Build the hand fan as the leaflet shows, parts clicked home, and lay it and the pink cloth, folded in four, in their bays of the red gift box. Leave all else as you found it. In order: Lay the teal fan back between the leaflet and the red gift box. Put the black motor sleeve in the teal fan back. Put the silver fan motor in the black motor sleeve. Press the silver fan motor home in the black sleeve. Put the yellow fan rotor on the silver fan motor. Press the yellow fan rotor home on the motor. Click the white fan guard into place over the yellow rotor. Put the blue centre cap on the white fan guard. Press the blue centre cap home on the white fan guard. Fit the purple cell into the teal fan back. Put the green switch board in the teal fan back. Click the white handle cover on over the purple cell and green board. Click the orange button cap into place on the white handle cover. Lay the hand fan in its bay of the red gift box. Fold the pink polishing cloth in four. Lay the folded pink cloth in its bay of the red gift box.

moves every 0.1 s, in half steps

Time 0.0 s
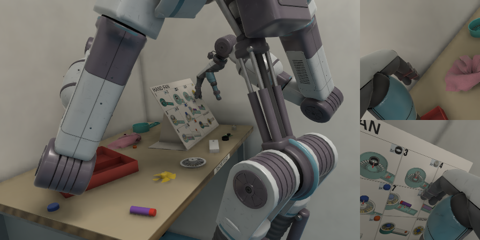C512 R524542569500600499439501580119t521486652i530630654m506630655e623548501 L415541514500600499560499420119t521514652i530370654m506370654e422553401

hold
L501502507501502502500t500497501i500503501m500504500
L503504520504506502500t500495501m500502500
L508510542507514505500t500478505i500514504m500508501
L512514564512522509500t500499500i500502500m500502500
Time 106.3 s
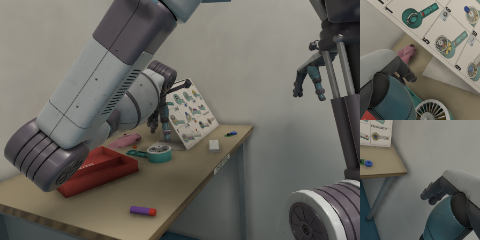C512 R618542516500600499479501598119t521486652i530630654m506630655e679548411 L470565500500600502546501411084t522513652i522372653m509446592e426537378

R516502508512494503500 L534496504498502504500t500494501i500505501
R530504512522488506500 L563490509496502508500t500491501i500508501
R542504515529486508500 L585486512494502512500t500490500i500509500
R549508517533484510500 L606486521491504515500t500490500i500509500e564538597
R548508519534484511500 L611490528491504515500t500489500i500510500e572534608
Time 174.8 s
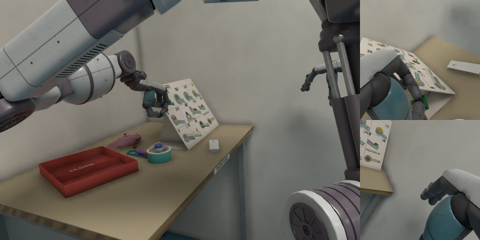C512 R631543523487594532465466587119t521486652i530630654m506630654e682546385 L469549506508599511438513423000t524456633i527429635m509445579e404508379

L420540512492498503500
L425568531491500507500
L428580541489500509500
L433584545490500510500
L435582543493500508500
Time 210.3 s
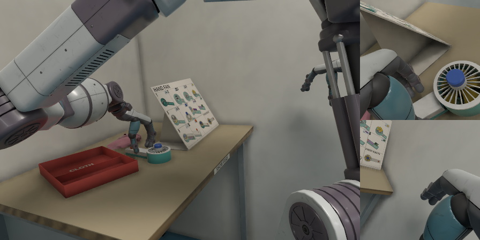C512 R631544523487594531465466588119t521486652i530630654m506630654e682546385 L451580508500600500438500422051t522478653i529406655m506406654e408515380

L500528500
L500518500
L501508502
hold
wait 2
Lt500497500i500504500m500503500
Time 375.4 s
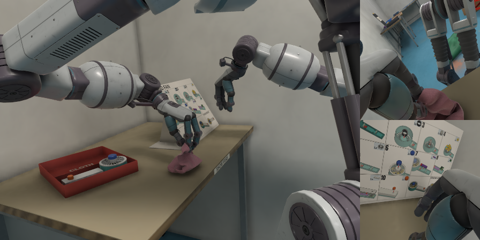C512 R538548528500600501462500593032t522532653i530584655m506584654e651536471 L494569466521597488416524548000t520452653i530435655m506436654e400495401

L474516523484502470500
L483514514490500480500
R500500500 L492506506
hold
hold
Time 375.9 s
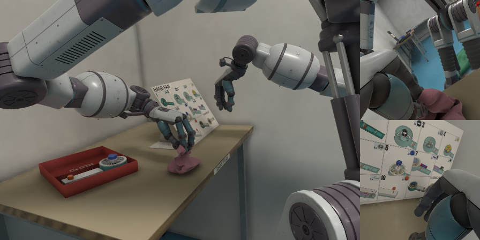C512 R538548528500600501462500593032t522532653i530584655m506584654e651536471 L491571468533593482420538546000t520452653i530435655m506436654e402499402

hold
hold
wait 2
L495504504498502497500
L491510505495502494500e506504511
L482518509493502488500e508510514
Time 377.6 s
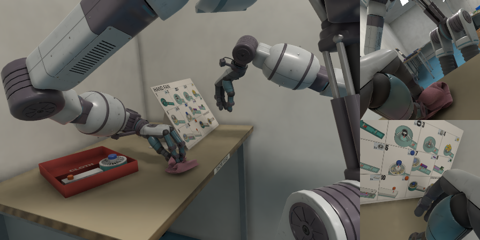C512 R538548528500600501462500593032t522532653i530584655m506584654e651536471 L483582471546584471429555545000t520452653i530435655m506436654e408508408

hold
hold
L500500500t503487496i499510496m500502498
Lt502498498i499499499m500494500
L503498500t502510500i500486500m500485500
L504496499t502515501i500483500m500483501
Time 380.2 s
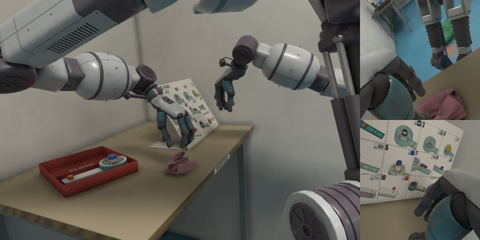C512 R538548528500600500462500593032t522532653i530584655m506584654e651536471 L485567471505600498412505547032t522469653i530416654m506416655e398490402

hold
L497510500499500498500t500501500i500498500m500498500
L495522497
L491536492498500497500t500501500
L489544489499500496500
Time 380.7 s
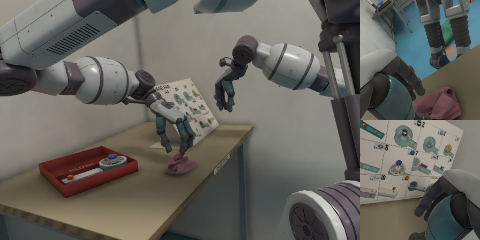C512 R538548528500600500462500593032t522532653i530584655m506584654e651536471 L484572470506600496412507547035t521470653i530414654m506414655e399492401

L491546489499500496500
L500542490
L505534493e505508503
L511528494
L512522496500500500500
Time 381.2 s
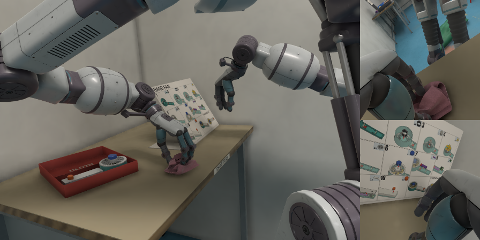C512 R538548528500600501462499593032t522532653i530584655m506584654e651536471 L484580468508600496412509547035t521470653i530414654m506414655e400495400

L512522493
L508516494
L505510496
hold
L502504499
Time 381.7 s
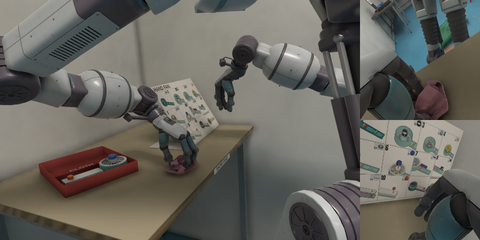C512 R538548528500600501462500593032t522532653i530584655m506584654e651536471 L486583467508600496412508547036t521471653i530414654m506414655e401496400

hold
hold
L502506499501500502500
L503506498503500508500
L503506498505500509500
hold
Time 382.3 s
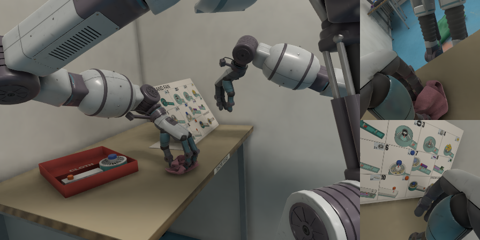C512 R538548528500600500462500593032t522532653i530584655m506584654e651536471 L486584467503600498412503547036t521471653i530414654m506414655e400496400

L502502499t500502500i500497500m500497500
L503502500
L504504499t501503500
L506504498t501505500i500497500m500497500
L506504495
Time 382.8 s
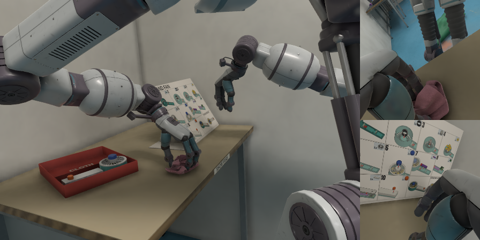C512 R538548528500600501462500593032t522532653i530584655m506584654e651536471 L487584467502600499412503547043t521474653i530411654m506410655e400496400

L505504496t500506500i500495500m500496500
L505504496t500503500i500498500m500498500
L506504498t501506500i500495500m500495500
L506504498t501504500i500498500m500497500
L506504498t501507500i500495500m500495500
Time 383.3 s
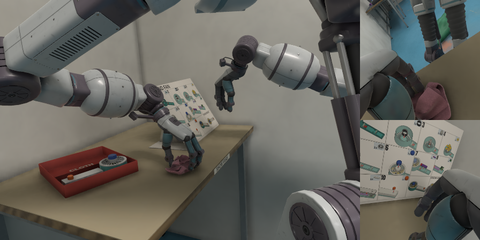C512 R538548528500600501462500593032t522532653i530584655m506584654e651536471 L489584466502600499412502547056t521481653i530405654m506405655e401497401

Lm500496500
Lt500505500
hold
hold
hold
L498498501498500497500t500502500m500501500
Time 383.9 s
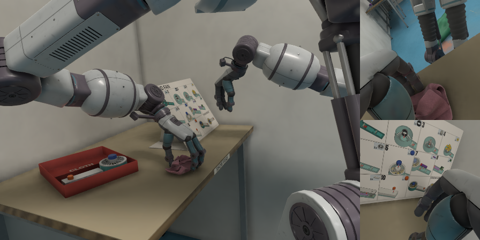C512 R538548528500600501462500593032t522532653i530584655m506584654e651536471 L489584465502600499412503547063t521484653i530402654m506401655e401497401

L496496501497500492500t500499500i500502500m500502499
L492492503493500485500t500496500
L491492505490500480500t500489500i499506500m500503500
L492494503489500483500t501483499i499509499m500505500
L494498502494500489500t501485499i500509499m500505500
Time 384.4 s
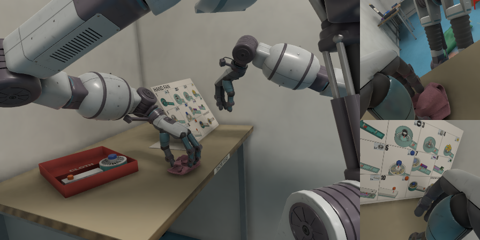C512 R538548528500600501462500593032t522532653i530584655m506584654e651536471 L488582466515599492413517546044t522472652i529410654m506406654e401497400

L494500505t500503500i501500500m500501500
L494500502t499505501i500500501m500502500
L494500502t499503501i500500501m500504500
L494500502t500497500i500504500
L495502504500500503500t500495500i500504500m500504500
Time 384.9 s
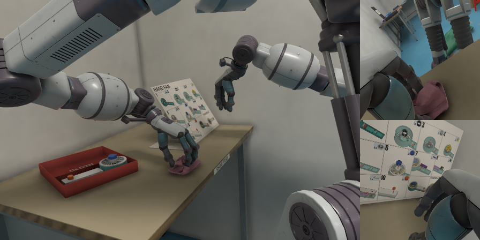C512 R538548528500600501462500593032t522532653i530584655m506584654e651536471 L487582467516598492413517546040t522472653i530412655m506411654e401497400

L495502504501500504500t500496500i500505500m500504500
L497502502t500496500m500504500
L496500501502500503500t500497500i500504500m500504500
L496502501t500496500i500503500m500504500
L494502502502500503500i500504500m500504500
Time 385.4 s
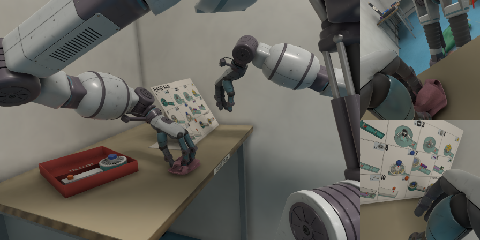C512 R538548528500600501462500593032t522532653i530584655m506584654e651536471 L486583467513599493413514547028t522467653i530418655m506417654e401497400

L495502504t499496500m500504500
L495500504t499496500i500503500m500504500
L497502502501500504500t500495499i500504499m500501500
L497502500503500508500t501489497i500509498m500503499
L502504499508500517500t502484495i500512496m500505498
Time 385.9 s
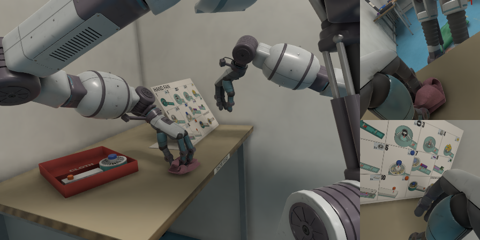C512 R538548528500600500462500593032t522532653i530584655m506584654e651536471 L485583468508600495412510547012t522457651i530427653m506422654e401497400

L503504498513500523500i500509497
L506504498510500520500t500494498i500504499
L502502499507498512500t500499500i500501500m500501500
Lt499502501i500500501m500500501
L498502501t499504502i500499501
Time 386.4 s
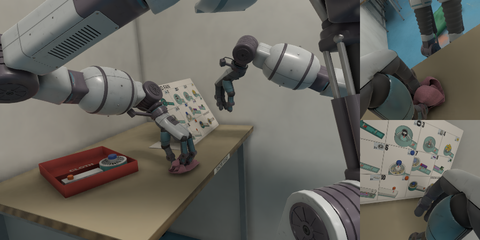C512 R538548528500600501462500593032t522532653i530584655m506584654e651536471 L485583468496600502411496546005t522453650i530431653m506425653e400495400

Lt499504502i500498501
Lt500503501
Lt500502501m500500501
Lt500502501i500498501
L500502500
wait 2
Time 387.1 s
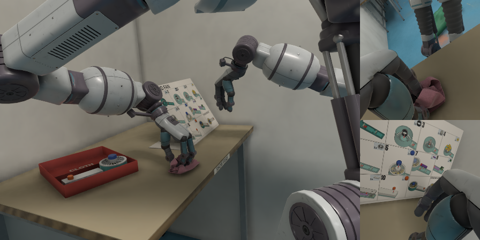C512 R538548528500600501462500593032t522532653i530584655m506584654e651536471 L485583468496600502412496546010t522458653i530429653m506425654e400495400

hold
Lt500501500
L500504500497502492500
L498504501492502486500
L498504501493500488500t500501500i500497501m500499500
L500502500t500501500i500496501
L503502498t500505500i500491501m500495500
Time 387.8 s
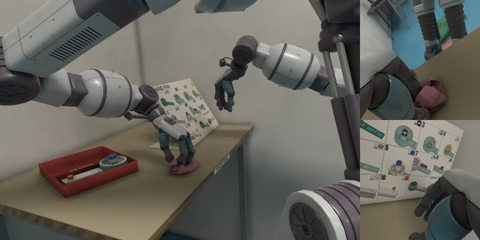C512 R538548528500600500462500593032t522532653i530584655m506584654e651536471 L485584468503600498412504547012t521459653i530429654m506425654e400496400

L506502495t500502500i500494501m500498500
L506502495t500504501i500492501m500496501
L506500498t500502501i500494501m500498501
L506500498t500505500i500490500m500495500
L508502497t500500499i500495501m500499500
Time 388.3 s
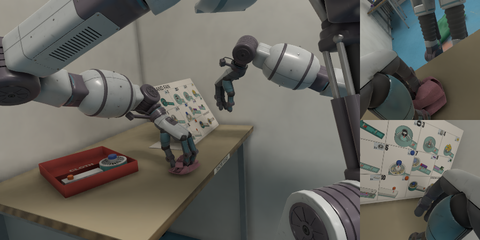C512 R538548528500600501462500593032t522532653i530584655m506584654e651536471 L486584467503600498412504547026t521465654i530418655m506419655e401497400

L506502495t500503500i500494500m500497500
L506500495t500502500i500499500
L506500495t500505500i500495500m500495500
L508500497t500508500i500493500m500492500
Lt500508500i500490499m500492500
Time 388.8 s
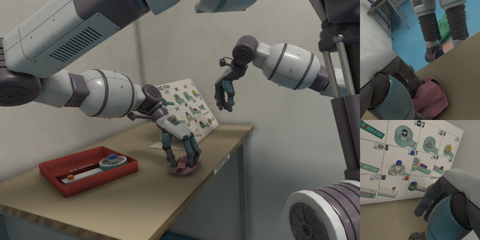C512 R538548528500600501462500593032t522532653i530584655m506584654e651536471 L488584466503600498412504547038t521470653i530411655m506413654e401497400

Li500492499
Li500497500m500497500
Li500502501
Li500504501
hold
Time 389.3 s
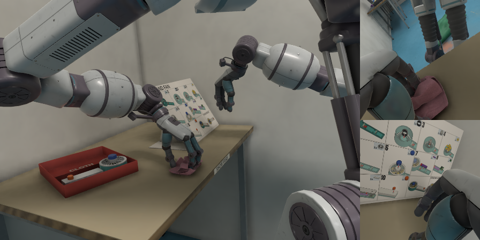C512 R538548528500600501462500593032t522532653i530584655m506584654e651536471 L488584466503600498412504547048t521476653i530406655m506407655e401497400

hold
hold
L500496500501500502500
L500494500502500503500
L497488500503500508500
L494486502505500509500
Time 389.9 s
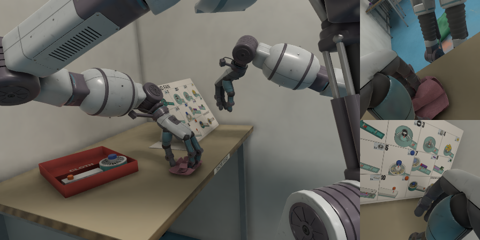C512 R538548528500600501462500593032t522532653i530584655m506584654e651536471 L488583466501600500412501547048t521476653i530407655m506407655e400496400

L489484506506500511500
L486486511507500512500
L480488513505500513500
L477490516506500511500
L474494515505500509500
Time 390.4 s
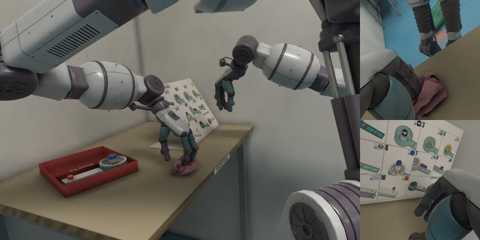C512 R538548528500600501462500593032t522532653i530584655m506584654e651536471 L483579469491599505412490547048t521476653i530407655m506407655e399494400

L474500515
L477506513501500504500
L480510513
L485512510
L488514507
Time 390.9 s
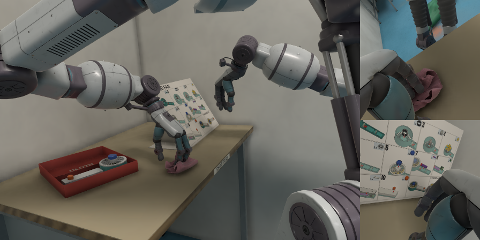C512 R538548528500600501462500593032t522532653i530584655m506584654e651536471 L478580472488599506413486546048t521476653i530407655m506407655e399493401

L492512503
L495510504
hold
Li500501499m500501500
hold
hold
